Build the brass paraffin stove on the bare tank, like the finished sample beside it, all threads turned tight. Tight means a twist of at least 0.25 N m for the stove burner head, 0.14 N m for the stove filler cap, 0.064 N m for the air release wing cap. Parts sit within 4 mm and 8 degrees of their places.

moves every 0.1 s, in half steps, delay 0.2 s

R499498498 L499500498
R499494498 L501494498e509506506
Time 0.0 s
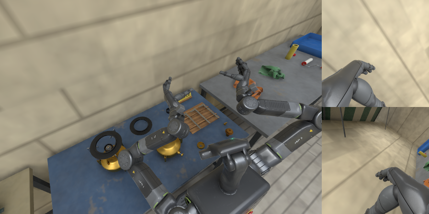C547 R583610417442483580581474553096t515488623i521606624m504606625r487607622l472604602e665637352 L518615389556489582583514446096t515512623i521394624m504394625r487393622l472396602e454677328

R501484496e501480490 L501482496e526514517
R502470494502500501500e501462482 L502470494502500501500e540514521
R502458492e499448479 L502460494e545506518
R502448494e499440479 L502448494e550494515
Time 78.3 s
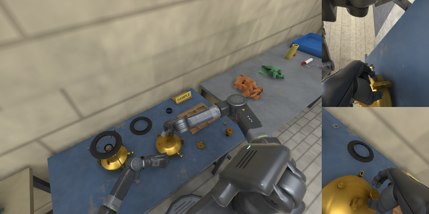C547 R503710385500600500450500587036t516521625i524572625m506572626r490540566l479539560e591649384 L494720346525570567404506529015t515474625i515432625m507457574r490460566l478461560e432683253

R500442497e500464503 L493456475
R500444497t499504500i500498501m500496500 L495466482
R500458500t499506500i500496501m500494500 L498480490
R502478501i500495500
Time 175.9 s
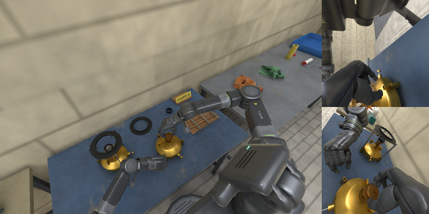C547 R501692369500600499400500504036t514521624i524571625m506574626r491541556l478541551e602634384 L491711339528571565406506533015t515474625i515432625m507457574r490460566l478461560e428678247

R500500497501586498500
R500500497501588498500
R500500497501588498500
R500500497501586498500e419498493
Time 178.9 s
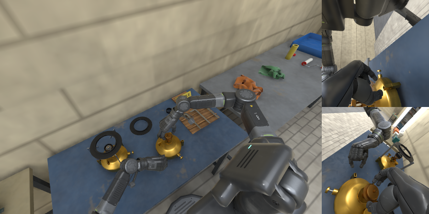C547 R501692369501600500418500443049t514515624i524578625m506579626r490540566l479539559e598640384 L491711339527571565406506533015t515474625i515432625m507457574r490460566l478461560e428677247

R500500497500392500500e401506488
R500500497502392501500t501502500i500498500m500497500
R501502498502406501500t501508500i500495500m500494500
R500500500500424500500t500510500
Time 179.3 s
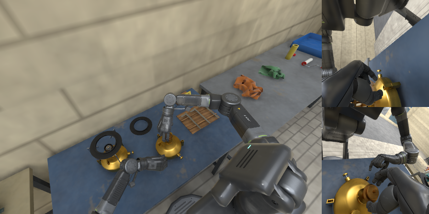C547 R501692369500600500478500402049t514515624i524578625m506579626r490540566l479539559e581645383 L491711339527571565406506533015t515474625i515432625m507457574r490460566l478461560e428677247

R502502501501456498500t500504500i500495500m500494500e459492486
Rt500498500i500495500m500494500
Rt500501500i500499500m500498499
R503500500t500506499i499499499m500497498r500500499
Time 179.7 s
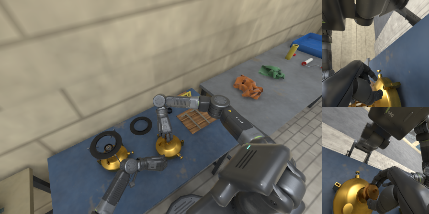C547 R501692369500600499523499403038t515520625i524573625m506573626r490540566l479539559e566645379 L491711339527571565406506533015t515474625i515432625m507457574r490460566l478461560e428677247

R502500501501518498500t500511498i499497499m500495498r500500497l500500498
R502500501501540498500t501512498i499496499m500494498l501500497
R503500500502564501500m500492498r500500497e561504519
R503500500502578501500i500496499r500500497l501501497
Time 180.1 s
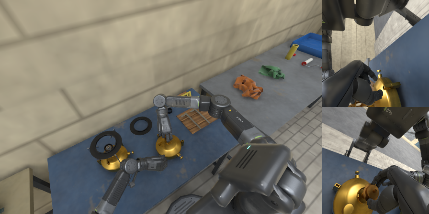C547 R501693369501600500514500401036t515521624i523571625m506573626r490540564l479539558e567644379 L491711339528571565406506533015t515474625i515432625m507457574r490460566l478461560e428677247

R503500500500586500500r500500497e583500517
R503500500500588500500t502511498r500500497l500500498
R503500500500588500500r500500497l500500498
R503500500502588501500e577480506
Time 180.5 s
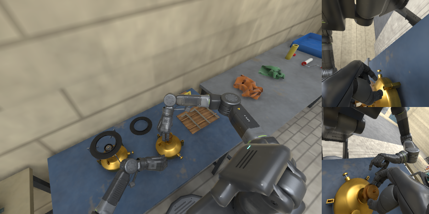C547 R501693369501600500453501412036t514521624i524571625m506573626r490540560l479540555e585645383 L491711339528570565406506533015t515474625i515432625m507457574r490460566l478461560e428677247

R503500500502586501500t503511498r500501497l500501498
R503500500500586500500
R503500500500584500500
R504500498500580500500i499496500r500501499l500501499
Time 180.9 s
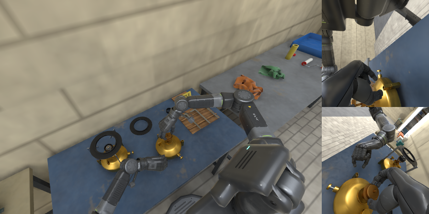C547 R501693369501600500411501455036t514521624i524571625m507573626r490541557l479540552e598640384 L491711339527571565406506533015t515474625i515432625m507457574r490460566l478461560e428677247

R503500497500578500500e515484498 Le501500498
R503500497500578500500
R503500497500580500500r499501499l500501499
R503500497501584498500
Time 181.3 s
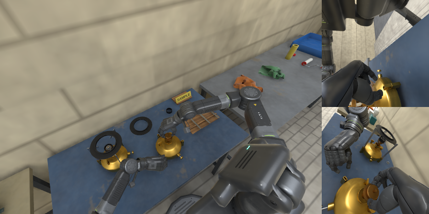C547 R501693369500600499400500503036t514521624i523571625m506574626r490542557l478541551e602636384 L491711339527571565406506533015t515474625i515432625m507457574r490460566l478461560e428677247

R500500497501586498500
R500500497501588498500
R500500497501590498500
R500500497501590498500
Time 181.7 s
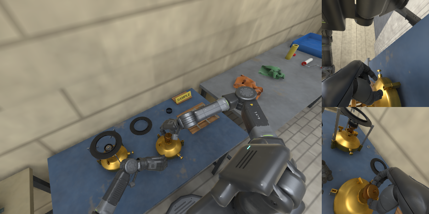C547 R501693369500600499419500558036t514521624i523571625m506573626r490542556l478542551e597637384 L491711339527571565406506533015t515474625i515432625m507457574r490460566l478461560e428677247

R500500497501582498500e420490491
R500500497501568498500
R500500497501548498500
R500500497500526500500t504511498r500501500
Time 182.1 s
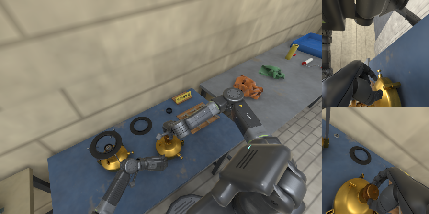C547 R502693369499600500466500594036t514521624i523571625m506573626r490542556l478542551e582637383 L491711339527571565406506533015t515474625i515432625m507457574r490460566l478461560e428677247

R500500497498508499500
hold
hold
R500498497t502506499i500498499m500495498
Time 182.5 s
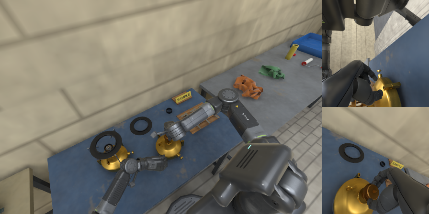C547 R502693369499600500482500598036t515521624i523571625m506573626r490543556l478542551e576637382 L491711339527571565406506533015t515474625i515432625m507457574r490460566l478461560e428677247

Rt500501500i500499500m500499500
R500496497t500499500i500501500m500501500
R500496497500496500500t500498500i500502500m500502500
R498496499500474500500t500498500i500502500m500503500
R500498500500448500500t500497500i500502500m500503500e546488508
R503500503500420500500t500496500i500505500m500504500r500499502l500499501
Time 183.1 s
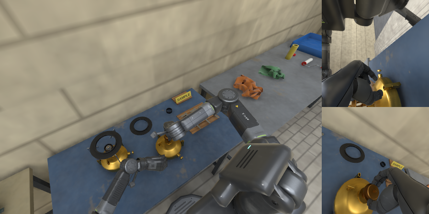C547 R501692368500600500479500598040t515520624i524573625m506575626r490543556l478542551e576637382 L491711339527570565406506533015t515474625i515432625m507457574r490460566l478461560e428677247

R504500501500402500500m500502499r500500504l501498505
R503498500500394500500r500499504l500498504e595496507
R501498498499396502500r500498506l501498504
R500498500499404502500r500498505l501499504e556486496 Le500502500
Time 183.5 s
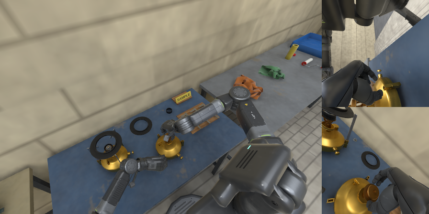C547 R501692369501600500428501569047t515516624i524578625m506579625r490542559l478540553e589636384 L491711339527571565406506533015t515474625i515432625m507457574r490460566l478461560e428677247

R500498503500414503500r500500503l501500504
R499496502500418503500r500500502
R500500500499422502500r500500502l500500502
R500498500500422500500
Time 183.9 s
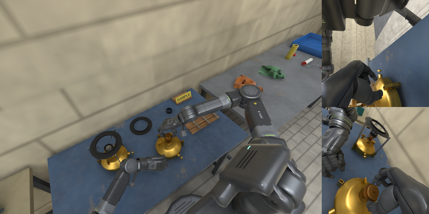C547 R501692369501600500401501510048t515516624i524578625m506579625r490541564l479539558e601634384 L491711339527571565406506533015t515474625i515432625m507457574r490460566l478461560e428677247

R500500500500418500500e479548503
R498500499500410500500
R500502497500402500500
R500498497500396500500
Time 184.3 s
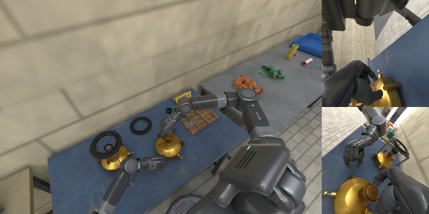C547 R501692369501600500411501454048t515516624i524578625m506579625r490541566l479539560e599639384 L491711339527571565406506533015t515474625i515432625m507457574r490460566l478461560e428677247

R500498497500392500500e410514490
R500500497500390500500
R501502498500396500500t500504500i500496500m500497500e404496479
R501504498500412500500t500505500i500491500m500491500
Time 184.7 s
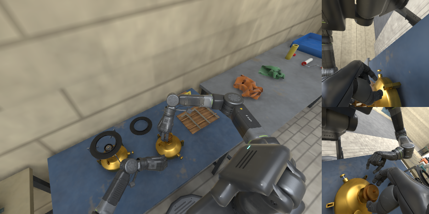C547 R501692369500600500465500406048t515516624i524578625m506579625r490541566l479539560e584646383 L491711339527571565406506533015t515474625i515432625m507457574r490460566l478461560e428677247

R500500500502434501500i500495500m500490500
R503500500503464500500t500504500i500495500m500495500
R503500500t500504500i500499500m500497500
Rt500501500m500499500
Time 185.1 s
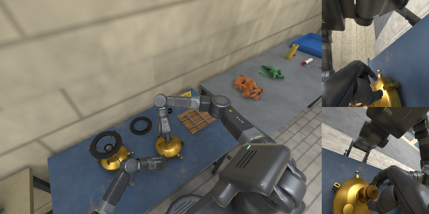C547 R501693368499600499521500402037t515520624i524572625m506570625r490541566l479539560e567645379 L491711339528570565406506533015t515474625i515432625m507457574r490460566l478461560e428677247

R502500501500506500500t501505499i500497499m500497499r500500499l500500499
R502500501500526500500t501510498i499495499m500495499r500500497l501500497
R503502500500548500500t501511498i499494499m500495498e542498516
R503500500500568500500t501511498i499493499m500493498r500500497l501501497
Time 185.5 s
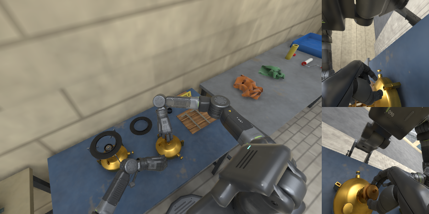C547 R501693368500600500520500402035t515521624i524571625m506570625r490541565l478539559e566645379 L491711338528570565406506533015t515474625i515432625m507457574r490460566l478461560e428677247

R503500500500580500500r500500497l501501497
R502500501500586500500t502511498
R504500501500588500500t503511498r500500497l500500498e583496512
R504500501500590500500
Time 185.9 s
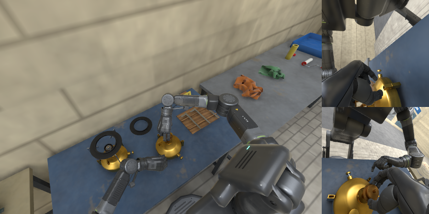C547 R501693369500600500464500407034t514521624i524571625m506569625r490541561l479540555e582646383 L491711339527570565406506533015t515474625i515432625m507457574r490460566l478461560e428678247

R503500500500590500500r500501497l500500498
R503500500500588500500e562474502
R503500500500588500500
R504502498502584501500r500501498l500501499
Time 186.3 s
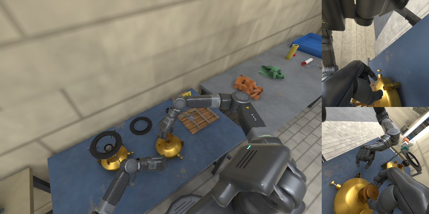C547 R501693369501600500416501446034t514521624i524571625m506569625r490541558l479540553e596642384 L491711339528571565406506533015t515474625i515432625m507457574r490460566l478461560e428677247

R503502497502582501500
R503502497500580500500e511496499
R503500497500582500500r499501499l500501499
R503502497500586500500
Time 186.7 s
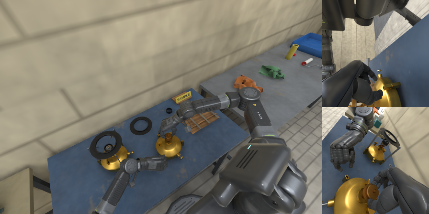C547 R501693369500600500400500502034t514521624i524571625m506569625r490542556l478541552e602637384 L491711339528571565406506533015t515474625i515432625m507457574r490460566l478461560e428677247

R501502496500586500500
R501500496500588500500
R500500497500590500500
R500502497500588500500e420500497
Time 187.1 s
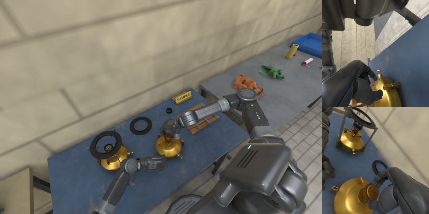C547 R502693369500600500419500559034t514521624i524570625m506569625r490543556l478542551e596639384 L491711339527571565406506533015t515474625i515432625m507457574r490460566l478461560e428677247

R500500497500586500500e414486491
R500500494501576498500
R498500496500560497500t504512498m500495499
R500500497500536497500
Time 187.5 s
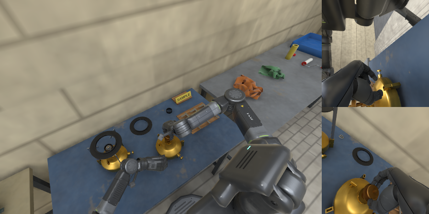C547 R502693369499600500460500592034t514521624i524570625m506569625r490543556l478542551e584639384 L491711339527571565406506533015t515474625i515432625m507457574r490460566l478461560e428678247

R500500497500514500500
hold
hold
Rt503510498i499495499m500496499 L502506504500502500500
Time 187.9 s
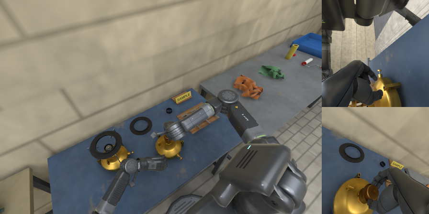C547 R502693369499600500481500598034t514521624i524570625m506569625r490543556l478542551e576639382 L491711339527571565406506533015t515474625i515432625m507457574r490460566l478461560e428677247

R500498497t501504500i500498500m500498500 L503516508
Rt500499500i500501500m500501500 L505530515500504500500
R500498497500496500500i500501500m500501500 L505540518500506500500
R500498497500474500500t500498500i500502500m500502500e519488503 L507540519
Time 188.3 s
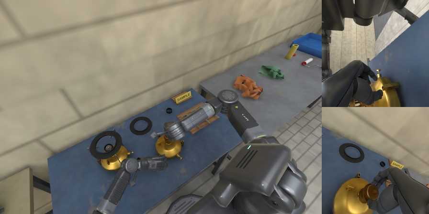C547 R502693369500600500481500598035t514520624i524571626m506569625r490543556l478542551e576639382 L492713340528571565406506534015t515474625i515432625m507457574r490460566l478461560e429678248

R498498499500448500500t500497500i500502500m500502500 L508534518500502500500
R501498498500422500500t500495500i500506500m500506500r500500501l500500501 L506524511
R503498500500402500500m500508500r500500503l501498503 L505514507t500496500i500502500
R503498500500394500500t501498500m500506500r500499504l501497504e594496505 L502506504t500494500i500505500
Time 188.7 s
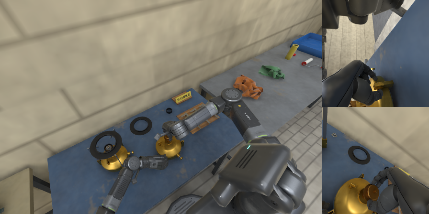C547 R501693368500600500458500591040t514518624i524573626m506572625r490543556l478542551e580637383 L493721344530570564407507537015t515474625i515432625m507457574r490460566l478461560e432682252

R502498501500396500500m500502500r500498507l501498506 Lt500494500
R502498501499404502500r500499504e555482498 Lt499494500i500505500
R500500500499414502500r500501503l500500503 Lt500495500i501505500
R500498500499420502500r500500502l500500502 Lt500495500i501505500
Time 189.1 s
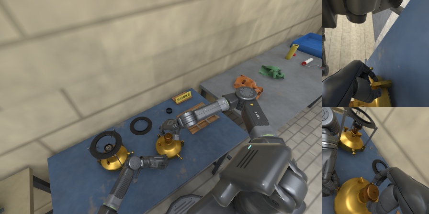C547 R501693368501600500405501531049t515515624i524578626m506579625r490541563l479539557e599636384 L493723345530570564407506537006t515468625i515437625m507457574r490460566l478461560e433684253

R499496502499422502500r500500502 Lt500494500i500505500
R499498502499422502500 L501498498t500498500i500505500
R500500500500418500500r500499501e475550502 Lt500495498i500504498
R501500498500408500500r500499501 Lt500491497i501508497m500500498r500499498l501500498
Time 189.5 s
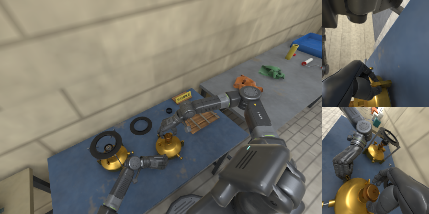C547 R501692369501600500402501483048t515515624i524578626m506579625r490541565l478539559e601636384 L493722344530571564407506537000t515464625i516441626m507457574r490460566l478461560e433684253

R501502498500402500500 Lt501487495i502510496m500500497r500500497
R500500497500396503500r500500501 Lm500500497l501500497
R500500497500392500500e409506492 Lt501487495i502511496m500500497r500500497
R500500497500390500500 Lt501488496m500500497r500500497l501500497
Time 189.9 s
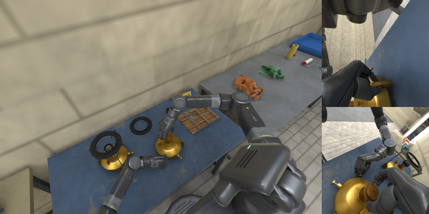C547 R501692369500600500440500420048t515515624i524578626m506579625r490540566l478539559e589646384 L493722345530571564407506537000t515463624i516442625m507456571r490460563l479461558e433684253

R500498497502396501500t500504500i500495500m500496500 Lm500500497r500500497
R501502498500412500500t500510500i500494500m500495500
R503502500501434498500t500505500i500494500m500495500 Lm500500497r500499497l500500498
R501500498503464500500t500504500i500494500m500495500e467490489
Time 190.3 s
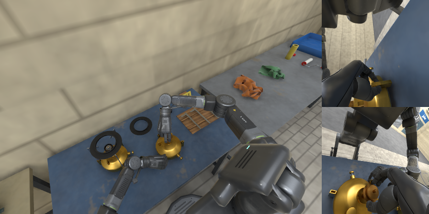C547 R501693368500600499501499400045t515517624i524576626m506577625r490540566l478539559e574646381 L493723345530571564407506537000t515463624i516442625m507456568r490460560l480461555e433684253

R501500498t500501500i500498500m500499500
Rt500506499i500497499m500498499r500500499l501500499 Lm500500497r499499498l500499498
R502500501501506498500t500511498i499496499m500496498r500500497l501500497
R502500501501526498500t500512497i499495498m500495498
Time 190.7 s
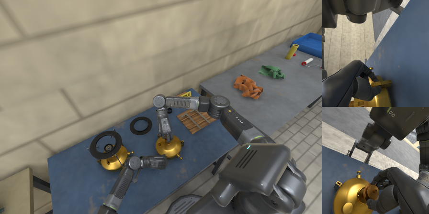C547 R501693368500600500523500403037t515520625i524572626m506574626r490540566l478539559e566645379 L493723345530570564407506537000t515463624i516442625m507456565r490459558l479460553e433684253

R503500500500548500500t501512498i499494499m500493498r500500497 Lm500499499r500498499l500499499
R503500500500568500500i499493499r500500497l501501498e564504519
R502500501500582500500t502510498m500492498l501501498
R502500501502588501500r500500497l501501498
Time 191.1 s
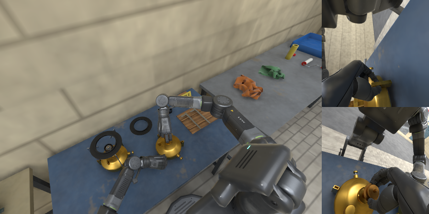C547 R501693368500600500501500400036t514522624i524572625m507575625r490540563l479539556e570646380 L493723344530570564407506537000t515463624i516442625m507456563r490458556l478459551e433684253

R502500501502588501500r500500497l500500498e584494513
R502500501502588501500
R502500501500588500500m499492498r500501497l500500498
R502500501500588500500
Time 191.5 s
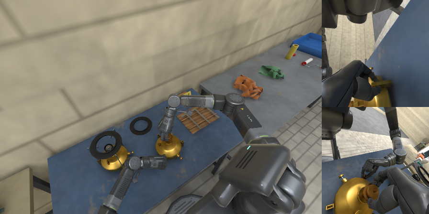C547 R501693368501600500443500418036t515522624i524571626m507574625r490540559l479540554e586646383 L493723344530571564407506537000t515463624i516442625m507455563r490457556l478459551e433684253

R502500501502588501500
R502500501502584501500t501511498r500501499l500501499e541462499
R502500501500582500500
R502500501500582500500e511496499
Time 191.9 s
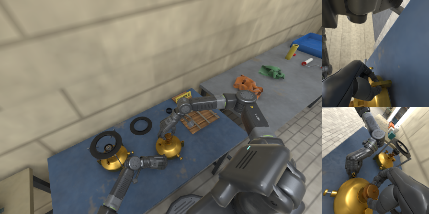C547 R501693368500600500406500467036t516522624i524571626m506574625r490541557l479540552e599642384 L493722344530570564407506537000t515463624i516442625m507455563r490457556l478459551e433684253

R500500500500584500500t500512498r499501499l500501499
R500500500500586500500
R500500500500588500500
R500500500500588500500
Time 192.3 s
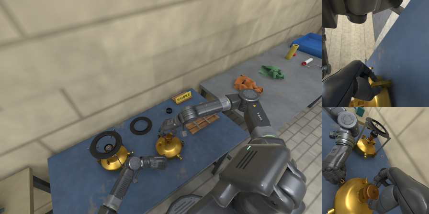C547 R501693368500600499403500524036t516521624i524571626m506573625r490542556l478542551e602640384 L493722344530571564407506537000t515463624i516442625m507455563r490457556l478459551e433684253

R500500500500588500500
R500500500501588498500e420500497
R499500502501586498500e416488493
R499500502500576500500
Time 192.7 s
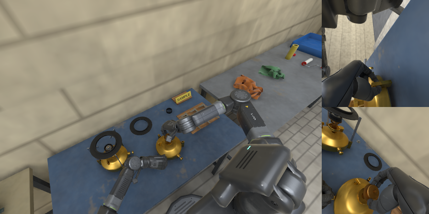C547 R502693368499600499435500576036t514521624i524570625m506573625r490542556l478542551e592641384 L493722344530571564407506537000t515463624i516442625m507455563r490457556l478459551e433684253

R500500500500560500500
R500500500498536499500t503513498i500496499m500495499r500501500
hold
hold
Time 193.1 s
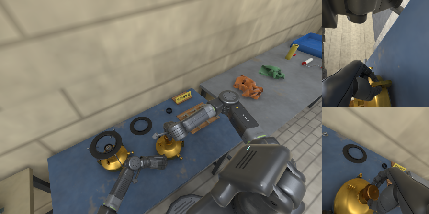C547 R501693368499600500478500598036t513521624i524570625m506573625r490542556l478542551e578641382 L493722344530570564407506537000t515463624i516442625m507455563r490457556l478459551e433684253

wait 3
L503498500
Rt504513498i499496499m500494498
hold
hold
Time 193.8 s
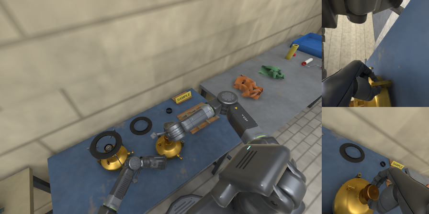C547 R501693368499600500481500598036t514521624i524570625m506573625r490543556l478542551e576641382 L493722344530571564407506537000t516463624i516442625m507455563r490457556l478459551e433684253

R501498498t502507499i500498500m500497499
Rt500501500i500499500m500499500
R500498497t499499500i500501500m500501500
R500496497500496500500t500498500i500501500m500502500
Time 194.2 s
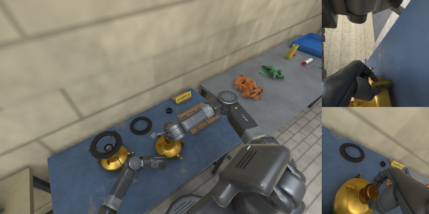C547 R501693368500600500481500598037t514520625i524571626m506573625r490543556l478542551e576641382 L494722344530571564407506537000t516463624i516442625m507455563r490457556l478459551e433684253

R501496498500474500500t500498500i500502500m500503500e524488505
R503498500500448500500t500497500i500503500m500503500
R503500500500420500500t500496500i500506500m500504500r500499502l500499501
R503502500500402500500t501497500m500502500r500500504l501498505e588492508
R503500500500396500500r500499504l500498504
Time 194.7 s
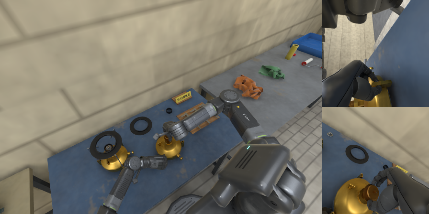C547 R501692368500600500457500590043t514517625i524574626m506577626r490543556l478542551e584639384 L493722344530570564407506537000t516463624i516442625m507455563r490457556l478459551e433684253

R501498498500396500500r500497504l501499506
R500498500499404502500r500498504e555486498
R499498502499414502500r500499504l501499504
R500498500499420502500r500501503l500500502
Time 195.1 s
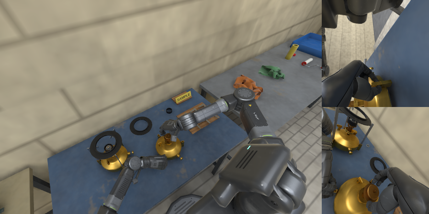C547 R502693368501600500412501547048t515515625i524578626m506578626r490541561l478540555e597638384 L494722344530571564407506537000t516463624i516442625m507455563r490457556l478459551e433684253

R500498500499420502500r500500502
R500500500499418502500r500500502l500500501
R500498500499414502500e473552500
R500500500500404500500
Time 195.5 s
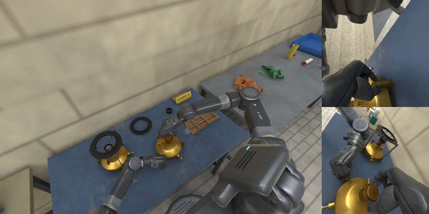C547 R501693368501600500401501489048t515515625i524578626m506578626r490541565l478539559e602637384 L494722344530571564407506537000t516463624i516442625m507455563r490457556l478459551e432684253

R501500498500396500500 Lt499488496l500499500
R500500497500394500500
R500500497500392500500
R500502497500390500500e400500484
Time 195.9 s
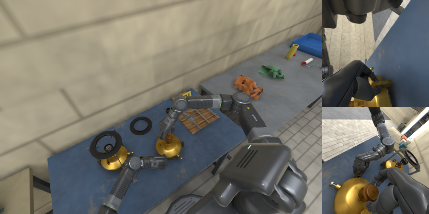C547 R501693368501600500435500424048t515515625i524578626m506578626r490540566l478539560e588647383 L494722344530571564407506537000t516463624i516442625m507455563r490457556l478458551e433683253

R500502497500398500500t500506500i500494500m500495500e405484481
R501500498502414501500
R502500501502440501500i500494500m500495500
R503500500501470498500t500505500i500495500m500495500
